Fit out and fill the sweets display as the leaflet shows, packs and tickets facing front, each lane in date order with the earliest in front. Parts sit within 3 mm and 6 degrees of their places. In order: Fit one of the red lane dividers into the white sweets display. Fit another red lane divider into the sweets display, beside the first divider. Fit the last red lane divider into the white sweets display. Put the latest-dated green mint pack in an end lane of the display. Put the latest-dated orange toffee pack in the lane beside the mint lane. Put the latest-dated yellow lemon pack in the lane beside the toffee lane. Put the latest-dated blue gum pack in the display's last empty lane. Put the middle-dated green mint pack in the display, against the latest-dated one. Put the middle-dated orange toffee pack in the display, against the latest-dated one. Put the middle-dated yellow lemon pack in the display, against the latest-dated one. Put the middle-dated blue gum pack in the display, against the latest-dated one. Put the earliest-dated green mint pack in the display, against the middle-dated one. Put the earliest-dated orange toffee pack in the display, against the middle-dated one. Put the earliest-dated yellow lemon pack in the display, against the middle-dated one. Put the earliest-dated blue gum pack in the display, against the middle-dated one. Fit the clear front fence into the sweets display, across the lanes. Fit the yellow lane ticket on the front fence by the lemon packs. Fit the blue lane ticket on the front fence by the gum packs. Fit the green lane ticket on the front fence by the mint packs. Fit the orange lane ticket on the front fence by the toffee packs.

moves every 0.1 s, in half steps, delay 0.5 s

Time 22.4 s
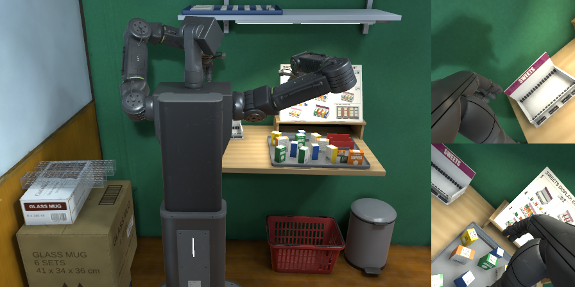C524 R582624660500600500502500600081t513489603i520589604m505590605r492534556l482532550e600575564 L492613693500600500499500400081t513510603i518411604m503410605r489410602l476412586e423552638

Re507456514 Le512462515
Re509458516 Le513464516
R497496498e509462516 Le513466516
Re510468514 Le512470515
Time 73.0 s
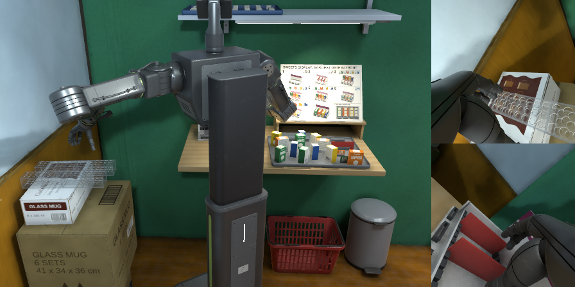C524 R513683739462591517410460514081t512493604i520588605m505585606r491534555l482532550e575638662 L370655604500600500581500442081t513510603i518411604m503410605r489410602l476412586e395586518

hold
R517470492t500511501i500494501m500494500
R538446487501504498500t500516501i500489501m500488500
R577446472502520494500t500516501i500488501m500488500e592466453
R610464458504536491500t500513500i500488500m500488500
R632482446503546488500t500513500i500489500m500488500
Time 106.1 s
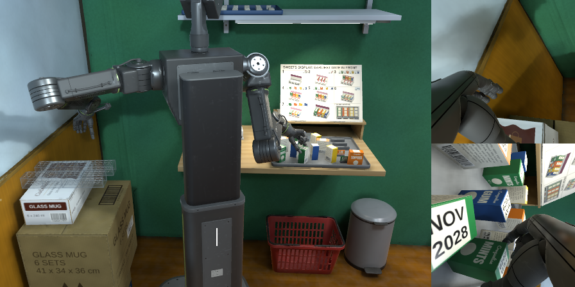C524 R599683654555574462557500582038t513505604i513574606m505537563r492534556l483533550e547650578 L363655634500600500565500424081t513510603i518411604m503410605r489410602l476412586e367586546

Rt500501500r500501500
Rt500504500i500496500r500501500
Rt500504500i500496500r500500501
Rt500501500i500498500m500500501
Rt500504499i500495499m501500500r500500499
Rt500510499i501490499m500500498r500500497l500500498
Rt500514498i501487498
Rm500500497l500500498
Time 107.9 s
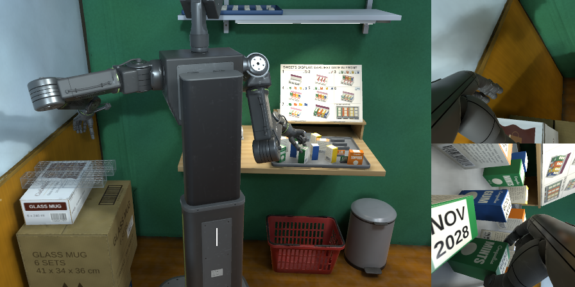C524 R599683654555574462557500582025t513514605i513565605m505537556r492534550l483534545e547650578 L363655634500600500565500424081t513510603i518411604m503410605r489410602l476412586e367586546

R495408504501498498500t501512498i502488498e476512518
R478400514505484489500r499501499l500501499e484504506
R458406527507468478500t500511498i501489498e501490481
R435434540516446462500t500512498i501488498e534462441
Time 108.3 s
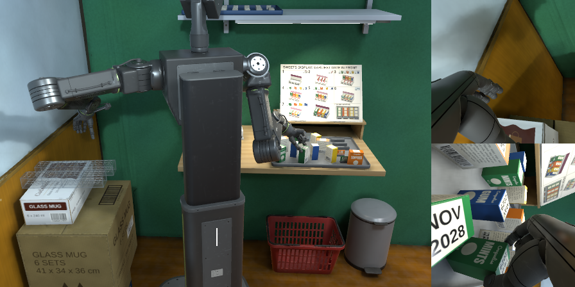C524 R599680654555574462557501582025t513514605i512565605m505537554r492534549l482533544e547649578 L364655634500600500565500424081t513510603i518411604m503410605r489410602l476412586e367586546

R415462552522428452500t500514498i501486498r500501500e565440421
R396488563529418450500e598430433
R378502568532412456500e611436463
R369508566521410476500t501514497e608450493
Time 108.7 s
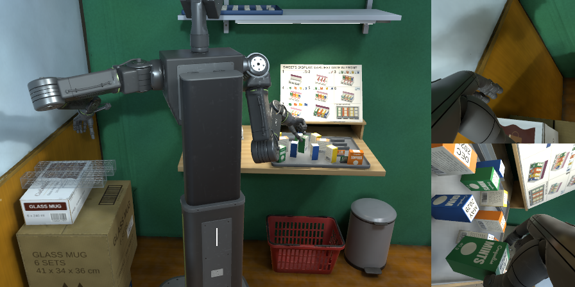C524 R596665656561572468551496586025t513514605i513565605m505538553r491535547l482535543e546650579 L363655634500600500565500424081t513510603i518411604m503410605r489410602l476412586e367586546

R368508564506412494500t501514498e599462518
R368506564491416506500t501513498i501487498e589478543
R366502564486422510500t501512498i501488498e580494570
R362500566482426509500e575504596
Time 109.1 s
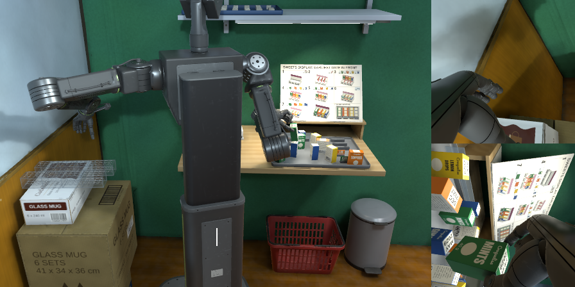C524 R582659667584553506509475596025t513514605i513565605m505538553r492536547l482535542e559641569 L363655634500600500565500424081t513510603i518411604m503410605r489410602l476412586e367586546

R361500568480428508500e570510619
R361500568479428506500e565508640
R362500569478428504500e557504656
R362498569477428502500e544500669
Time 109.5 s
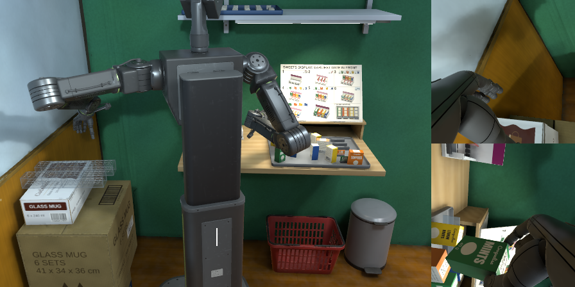C524 R560660679573552544464475590025t513514605i512565605m505538553r492536547l482535542e573637574 L364655634500600500565500424081t513510603i518411604m503410605r489410602l476412586e367586546

R364498570478428500500t500514498i501487498e529492676
R364498570481428497500
R364498570480428494500
R364496570481428492500
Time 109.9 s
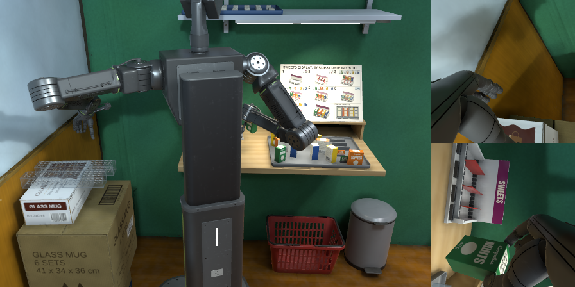C524 R536660692550560562433482572025t513514605i512565605m505538553r492536547l482535542e583639595 L364655634500600500565500424081t513510603i518411604m503410605r489410602l476412586e367586546

R368498571481428492500t501512498i502488498
R380504571484432492500
R397516571487438491500i502489498
R426532568490458493500t501513498i501488498
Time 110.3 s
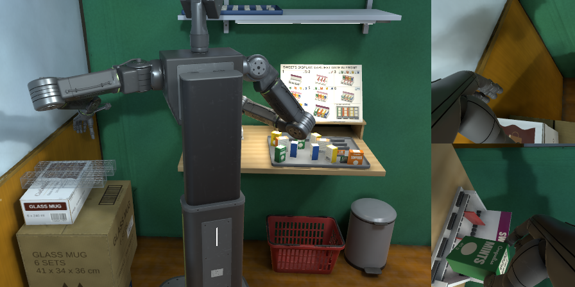C524 R516660702528566569412489546025t513514605i512565605m505538553r492536547l482535542e585640616 L364655634500600500565500424081t513510603i518411604m503410605r489410602l476412586e367586546

R452544564494476498500t501514498i501486498
R476536544
R489522524
Rt501515497
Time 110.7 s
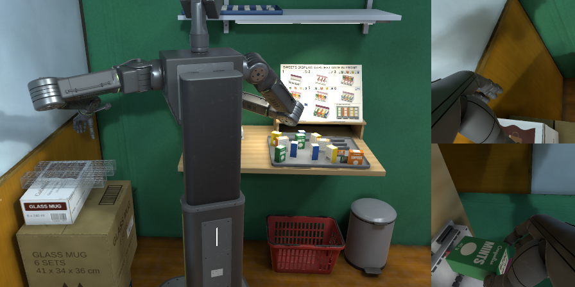C524 R492662716504573569400499507026t513513605i513565605m505538553r492536547l482535542e577634648 L363655634500600500565500424081t513510603i518411604m503410605r489410602l476412586e367586546

hold
R503500499t501514498i501487498
hold
hold
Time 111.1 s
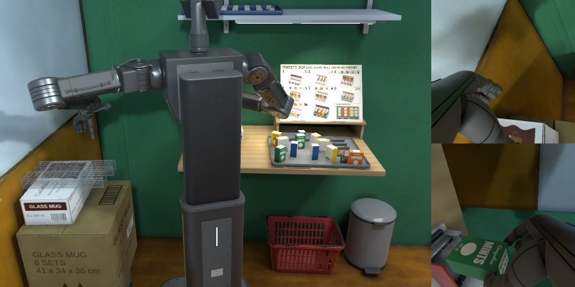C524 R485668724498574567400500496025t513514605i513565606m505538553r492536547l482535542e571632656 L363656634500600500565500424081t513510603i518411604m503410605r489410602l476412586e367586545

Rt501512498i501487498
R502498497
Ri501488498
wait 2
R501504527
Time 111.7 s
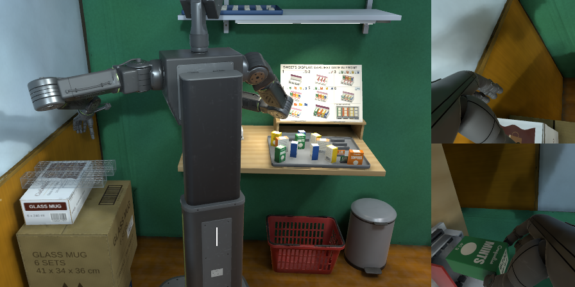C524 R485668724497574567400500496025t513514605i513565606m505538553r492536547l482535542e571632656 L363655634500600500565500424081t513510603i518411604m503410605r489410602l476412586e367586546

R501512556
R498518583
R498524593
R497534587t500513498i501487498
R499546574
R501548549
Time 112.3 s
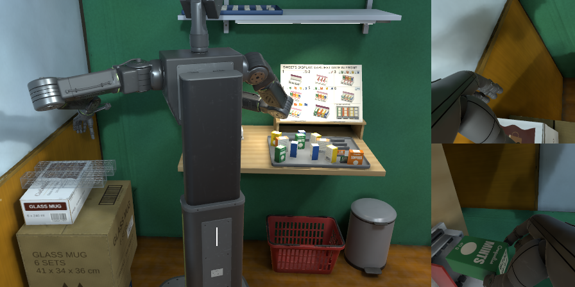C524 R485669726497574567400500496025t513514605i513565605m505538553r492536547l482535542e569632658 L363655634500600500565500424081t513510603i518411604m503410605r489410602l476412586e367586546

R501544527
R502530508
hold
hold
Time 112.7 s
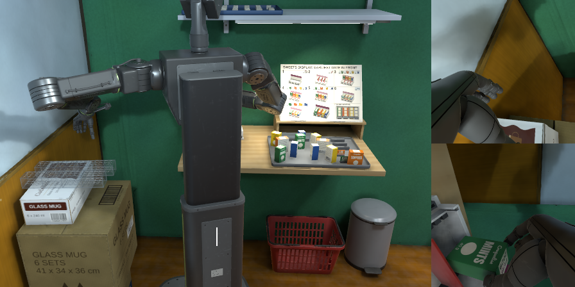C524 R485674741497575566400500496025t513514605i513565605m505538553r492536547l482535542e562629665 L363656634500600500565500424081t513510603i518411604m503410605r489410602l476412586e367586545

R501500498501500498500
hold
hold
hold
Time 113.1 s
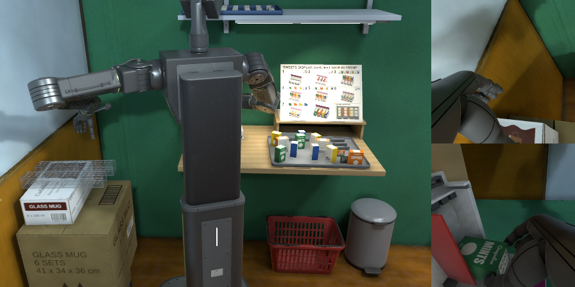C524 R485680746497575567400500496025t513514605i513565605m505538553r492536547l482535542e558630666 L363655634500600500565500424081t513510603i518411604m503410605r489410602l476412586e367586545

Rt500506499i500494499
Rt499500500i500499500
Rt500499500i500501500
Rt500499500i500502500
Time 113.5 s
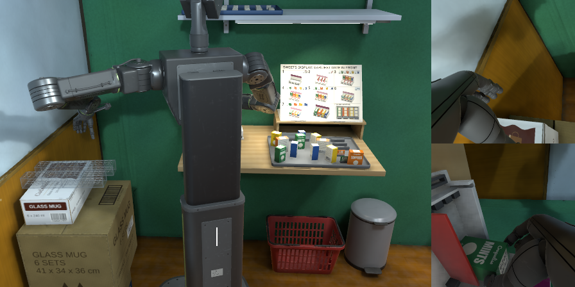C524 R485681746498574567400500496025t513514605i513565605m505538553r492536547l482535542e558630666 L363656634500600500565500424081t513510603i518411604m503410605r489410602l476412586e367586545

Rt500498500i500502500
Rt500497500i500503500
Rt500496500i500504500m500499503r500500501l500499503
R503500499i500502500m500499506r500498505
Rm500498506l501498505
Rm500500505r500499503l500499502
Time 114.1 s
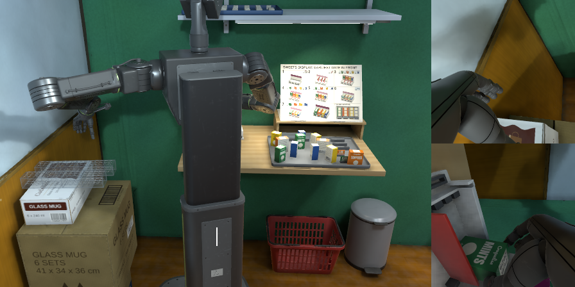C524 R485681746498574567400501496028t513512605i512568605m505538553r492536547l482535542e558630666 L363655634500600500565500424081t513510603i518411604m503410605r489410602l476412586e367586545

Rm500500504r500500502l500500501
Rr500500502l500500501
R501492498
R501482498r500500502
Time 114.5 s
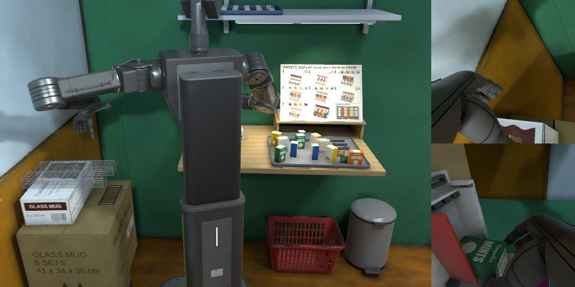C524 R485681746498574567400501496033t513508605i512571605m505537557r492534550l482534545e558630666 L363655634500600500565500424081t513510603i518411604m503410605r489410602l476412586e367586545

R502466497r500500502l500500501
R503454492l500500501
R502444489l500500501
R502438489l500500501
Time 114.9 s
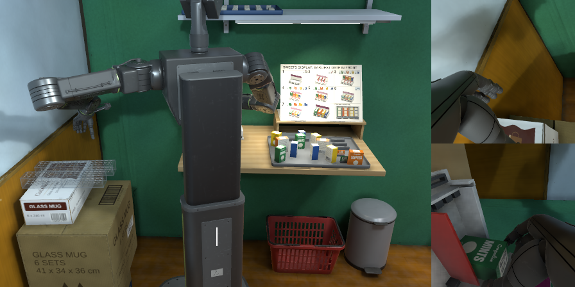C524 R485681746498574567400501496033t513508605i512571605m505536562r492534553l482533547e558630666 L363655634500600500565500424081t513510603i518411604m503410605r489410602l476412586e367586545

R502446494
R502464497
Rl501500501
hold
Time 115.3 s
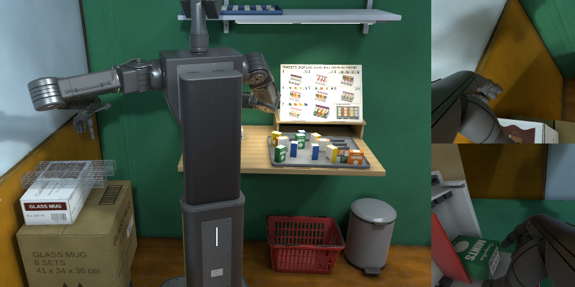C524 R485676745498574567400501496033t513508605i512571605m505536562r492534555l482533549e560628666 L363656634500600500565500424081t513510603i518411604m503410605r489410602l476412586e367586545

hold
hold
B499496499
B497486497
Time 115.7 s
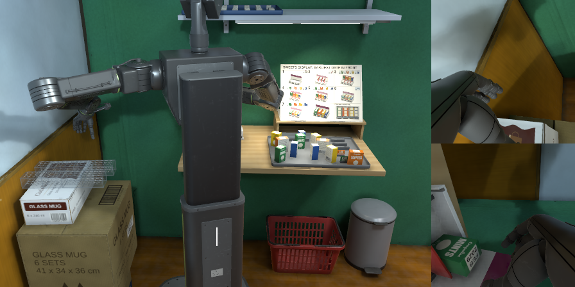C524 R485668744498574567400501496033t513508605i512571605m505536562r492534555l482533549e562627667 L363655634500600500565500424081t513510603i518411604m503410605r489410602l476412586e367586545

B495472495
B492459492
B489450490
B488444489
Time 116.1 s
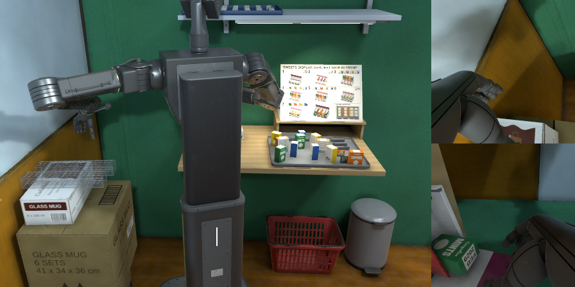C524 R485667744498574567400501496033t513508605i512571605m505536562r492534555l482533550e563627667 L364656634501600500565500424081t513510603i518411604m503410605r489410602l476412586e368586546

B488443489
B489447490
B491456491
B494467493
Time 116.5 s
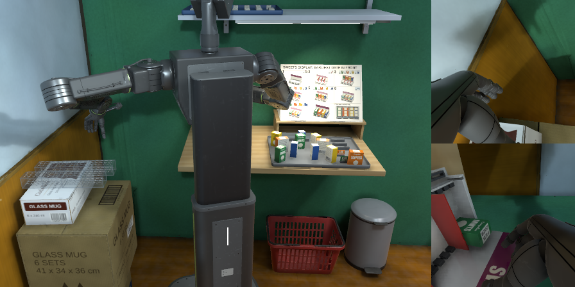C524 R506668746499574567400501498033t513508605i512571605m505536562r492534555l482533550e582627666 L382655638500600500563500423081t513510603i518411604m503410605r489410602l476412586e384586549

B496481496
hold
hold
hold
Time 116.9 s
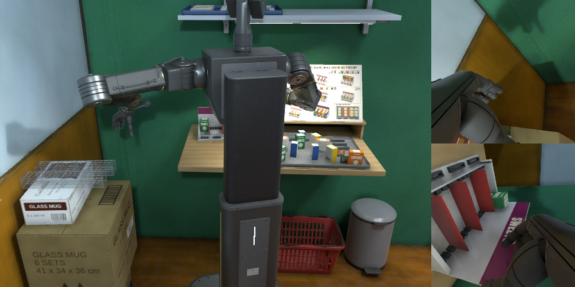C524 R535668746501574567400500501033t513508605i512571605m505536562r492534555l482533550e607627665 L408655643500600500561500421081t513510603i518411604m503410605r489410602l476412586e406586554

hold
hold
hold
hold
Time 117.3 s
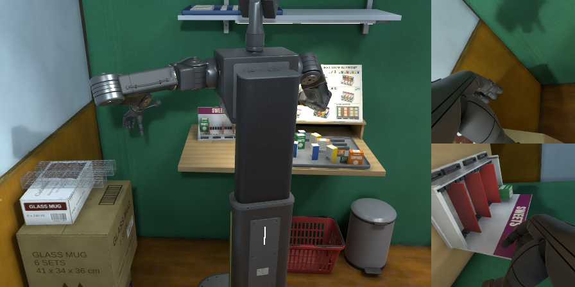C524 R540668746502574567400500502033t513508605i512571605m505536562r492534555l482533550e612627664 L412655644500600500560500420081t513510603i518411604m503410605r489410602l476412586e411586555

hold
hold
hold
hold
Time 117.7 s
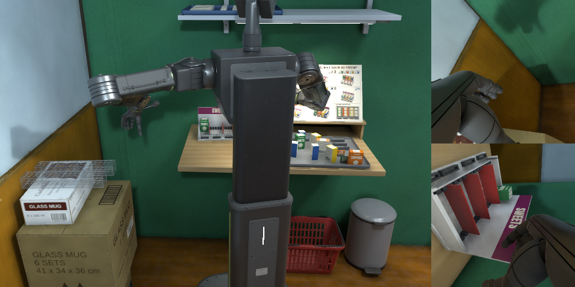C524 R540668746502574567400500502033t513508605i512571605m505536562r492534555l482533550e613627664 L413655644500600500560500420081t513510603i518411604m503410605r489410602l476412586e411586555

hold
R523498470501502498500t500495500i500505500
R544498441501502496500t500490500i500510500
R571500408500504493500
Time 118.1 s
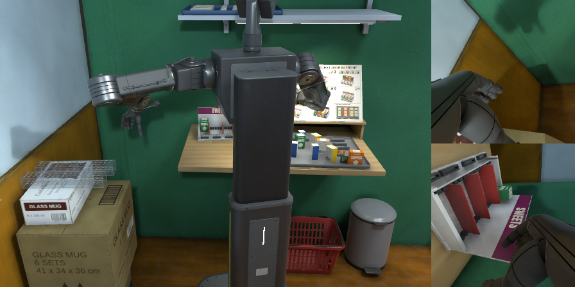C524 R540668746502574567400501502033t513508605i512571605m505536562r492534555l482533550e613627664 L412656644500600500560500420081t513510603i518411604m503410605r489410602l476412586e411586555

R586500389501506491500
R595502376501506488500
R597502372501506488500t500499500
R597502370501506488500
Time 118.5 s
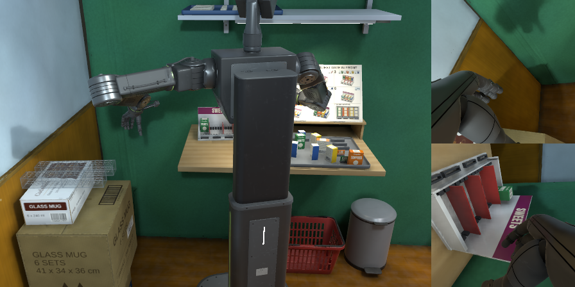C524 R542668743503574567400502503040t513504605i512575606m505536562r492534555l482533550e616627662 L412656644500600500560500420081t513510603i518411604m503410605r489410602l476412586e411586555

R597502370501506488500
R597502370501506488500
R598502371501506488500
R600502372501506488500
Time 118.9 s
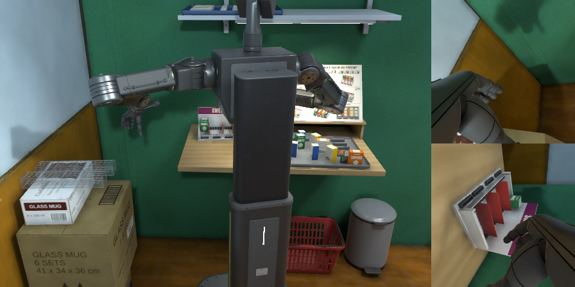C524 R557668724509573567400507506048t513498605i512580605m505536562r492534555l482533550e633625648 L412655644500600500560500420081t513510603i518411604m503410605r489410602l476412586e411586555

R602502373499506487500
R604504377499506487500
R602504380499504487500
R604504387496502495500
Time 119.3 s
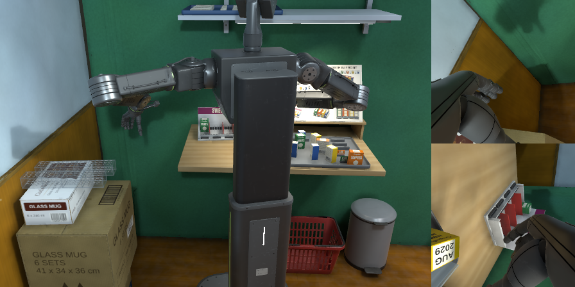C524 R573668703516572567401513510048t513498605i512580605m505536562r492534555l482533550e648614633 L412655644500600500560500420081t513510603i518411604m503410605r489410602l476412586e411586555

R612502394493500503500
R626502401489500509500
R637502406487500513500
R646504415483500515500e479428506
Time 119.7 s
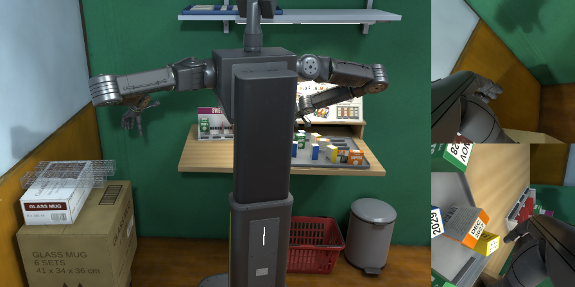C524 R591669683525570567403521515048t513498605i512580605m505536562r492534555l482533550e657587630 L413655644500600500560500420081t513510603i518411604m503410605r489410602l476412586e411586555

R650506420482498517500e482454512
R653508426482498517500e487478516
R652508431482498517500e494504516
R651510435482498517500
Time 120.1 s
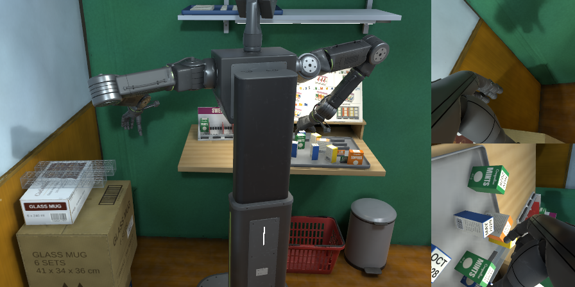C524 R609670667522573564403518514048t513498605i512580605m505536562r492534555l482533550e653565636 L412656644500600500560500420081t513510603i518411604m503410605r489410602l476412586e411586555

R648512437483498518500
R623524445486500514500
R594536457488500511500
R557532473
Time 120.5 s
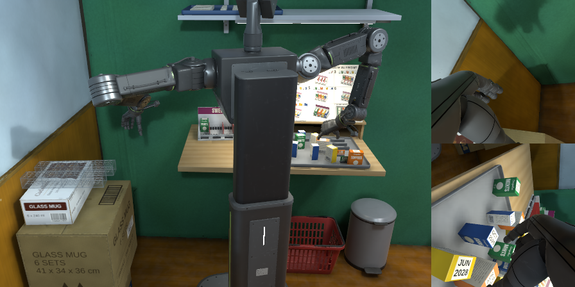C524 R633671654514580558401509512048t513498605i512580605m505536562r492534555l482533550e651559638 L412655644500600500560500420081t513510603i518411604m503410605r489410602l476412586e411586555

hold
hold
hold
R501500498
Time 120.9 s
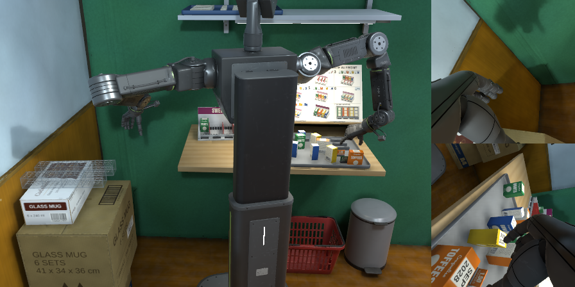C524 R653675645506586551401500510048t513498605i512580605m505536562r492534555l482533550e654567637 L413655644500600500560500420081t513510603i518411604m503410605r489410602l476412586e411586555

hold
R501512498
R502532501501498498500
R501538503
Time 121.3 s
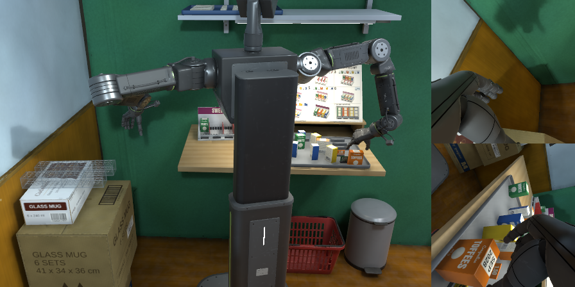C524 R657677644505587550401500511048t513498605i512580605m505536562r492534555l482533550e655570636 L413655644500600500560500420081t513510603i518411604m503410605r489410602l476412586e411586555

R502528501
hold
hold
R498500499
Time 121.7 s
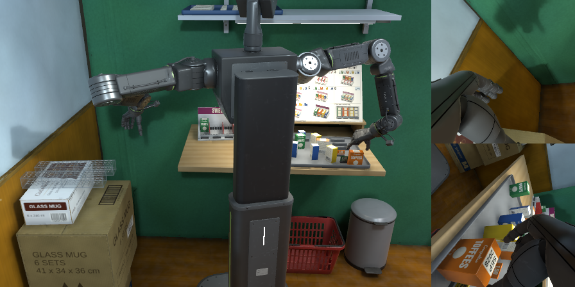C524 R657679644505587550401500510048t513498605i512580605m505536562r492534555l482533550e655572635 L412655644500600500560500420081t513510603i518411604m503410605r489410602l476412586e411586555

hold
hold
hold
R498500499
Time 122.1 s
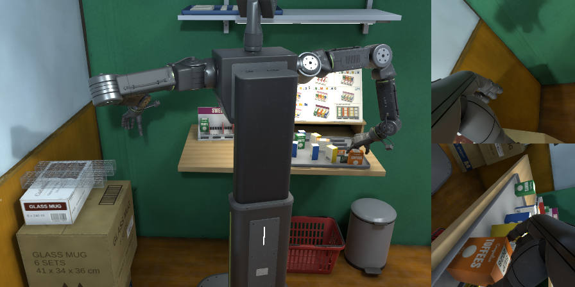C524 R657683644505586550400500510048t513498605i512580605m505536562r492534555l482533550e656574633 L413655644500600500560500420081t513510603i518411604m503410605r489410602l476412586e411586555

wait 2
R498498499t500505500i500495500
Rt500510500i500490500
Rt500504500i500497500
R498500499t500499500
Rt500503500i500501500
Rt500503500i500501500
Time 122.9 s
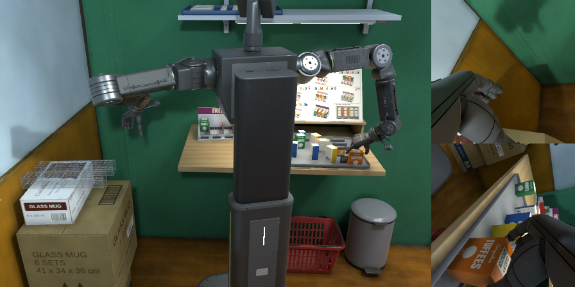C524 R657683644505586550400501510048t513498605i512580605m505536562r492534555l482533550e656574633 L413655644500600500560500420081t513510603i518411604m503410605r489410602l476412586e411586555

Rt500503500i500501500
Rt500503500
Rt500502500i500497500
Rt501508500i501491500m500500498r500500498l500500498
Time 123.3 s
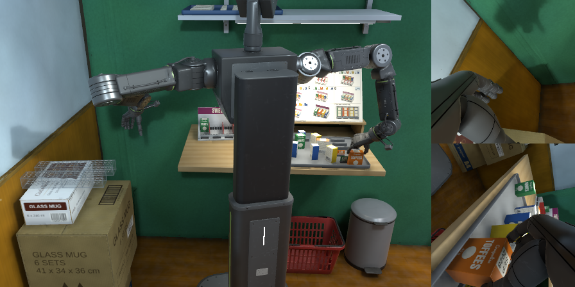C524 R657683644505586550400501510041t512503605i512576606m505536562r492534555l482533550e656574633 L413655644500600500560500420081t513510603i518411604m503410605r489410602l476412586e411586555

Rt501512500i501486500m500500497
Rt501512499r500500497
Rt501514499i501487500m500500497l501500498
Rm500500497r500500498
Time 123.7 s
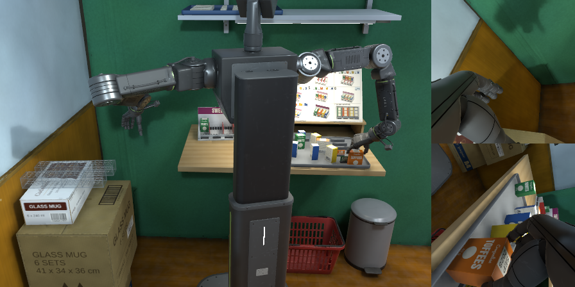C524 R657683644505586550400501510038t512506605i512576606m505536562r492534555l482533550e656574633 L413655644500600500560500420081t513510603i518411604m503410605r489410602l476412586e411586555

Ri501487499r500500498l501500498
Rm500500497r500500498l500500498
hold
Rt500513499m500500498r500500498l500500498
hold
Rm500501498r500501498
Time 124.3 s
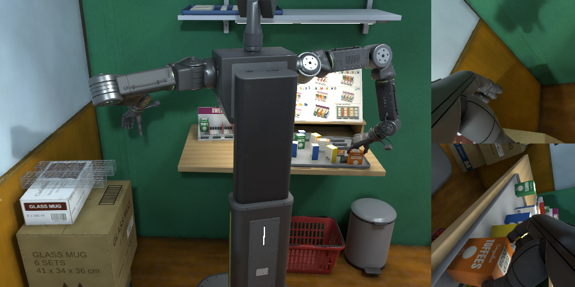C524 R657683644505586550400501510035t513508605i513573606m505536557r492534552l483533547e656574633 L413655644500600500560500420081t513510603i518411604m503410605r489410602l476412586e411586555

R500488500
R500470500
R500442500
R498412499r500501499l500501499
R481396507503498502500
R450396522508498503500
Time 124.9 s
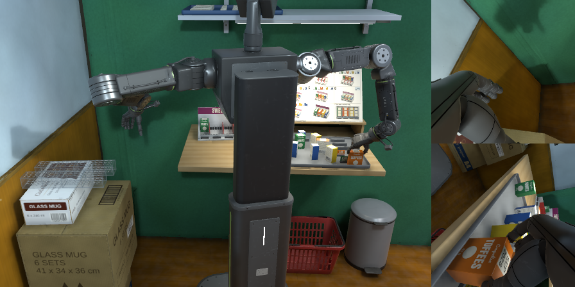C524 R656683644505586550400500510035t513508605i513573605m505537554r492534549l482533544e656574633 L413655644500600500560500420081t513510603i518411604m503410605r489410602l476412586e411586555

R414418539514496504500
R383450552517496507500r499501499l500501500
R365478561520494506500
R356492565522494507500
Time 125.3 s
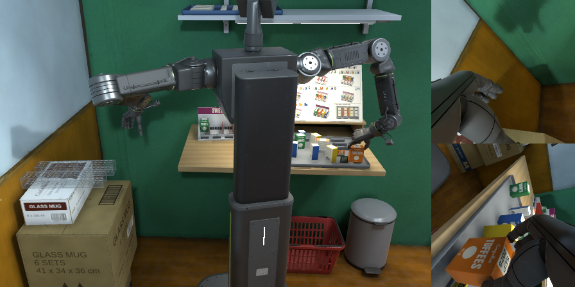C524 R657673644506587550400501510035t513508605i513573605m505537553r492535548l482534544e652564639 L413655644500600500560500420081t513510603i518411604m503410605r489410602l476412586e411586555

R352498567523494508500
R349498568523492508500
R347498566523492508500
R347498566523492508500
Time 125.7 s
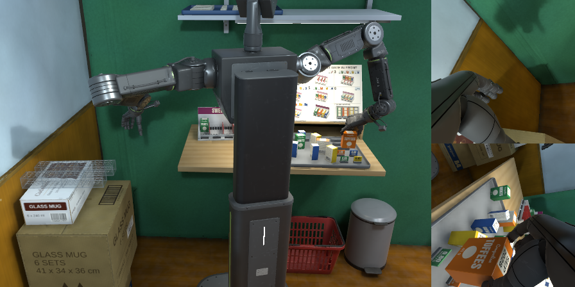C524 R643661651503583556400498508035t513508605i513573605m505537553r492536547l482535543e647553642 L412655644500600500560500420081t513510603i518411604m503410605r489410602l476412586e411586555

R347498566523494508500
R347498566523494508500
R347498566523494508500
R349498568523492508500
